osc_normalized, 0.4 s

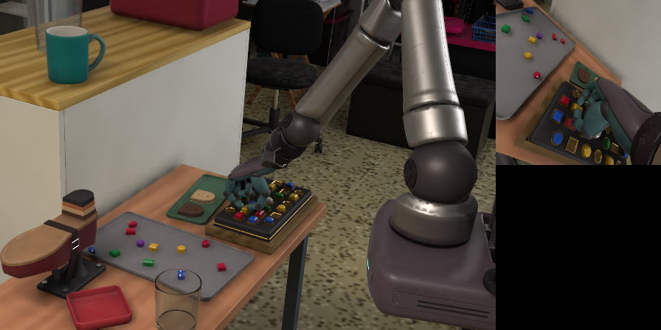R 418 -236 827, -6 1 -100, 96 -26 -6, 2, tips 18 34 106, 18 57 109, 6 45 63, -10 43 56, -22 42 51. Camera 209 1179 1584, 14 -90 -41, -98 -18 8

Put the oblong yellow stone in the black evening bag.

[0.000, 0.000, 0.000, 0.000, 0.000, 0.000, 0.81, -0.003, -0.067, 0.016, -0.012, 0.065, 0.019, 0.000, 0.000, 0.000, 0.000, 0.000, 0.000, 0.000, 0.000, 0.000]
